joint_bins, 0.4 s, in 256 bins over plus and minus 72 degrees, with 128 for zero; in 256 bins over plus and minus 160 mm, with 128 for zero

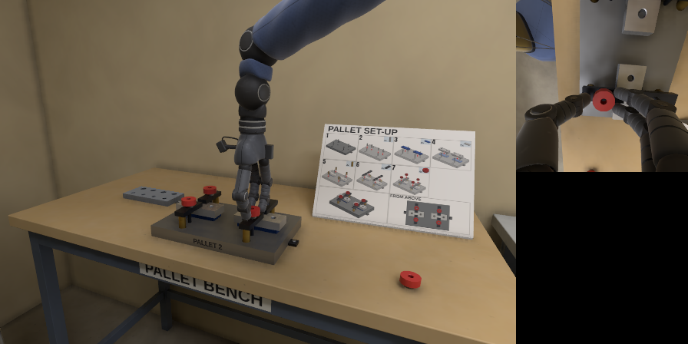R joints 94 74 -117 126 -71 -13 156, 505 -459 964, 0 0 -100, 96 -28 0, 37, tips 0 -31 176, 15 30 178, -15 29 178. Torso joints 871. Base. Camera -187 -543 1239, 96 10 -26, 10 -99 1

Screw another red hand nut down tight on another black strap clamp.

128 128 128 128 128 128 56 67 128 127 128 128 129 128 128 128 128 128 128 128 128
